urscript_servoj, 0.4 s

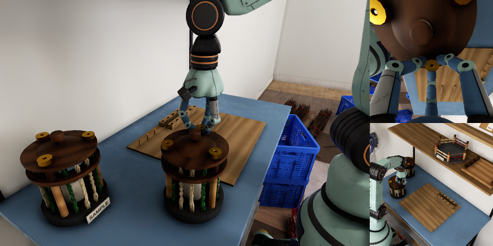R joints -21 -9 117 -4 61 51, 312 113 989, 0 0 -100, 88 -48 0, 20, tips 0 -18 146, 17 8 147, -14 9 146. Torso joints 154. Base. Camera 103 558 1258, 44 -77 -47, -87 -50 0
servoj([-0.3642, -0.1623, 2.0490, -0.0768, 1.0733, 0.8969])
rq_move(219)
set_thumb([0.000, -0.018, 0.146])
set_index([0.017, 0.008, 0.147])
set_middle([-0.014, 0.009, 0.146])
set_torso([0.154])
set_base([0.000, 0.000, 0.0000])

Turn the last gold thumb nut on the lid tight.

servoj([-0.3666, -0.1586, 2.0454, -0.0795, 1.0732, 1.8401])
rq_move(245)
set_thumb([0.000, 0.002, 0.135])
set_index([-0.010, -0.005, 0.129])
set_middle([0.011, -0.002, 0.130])
set_base([0.000, 0.000, 0.0001])
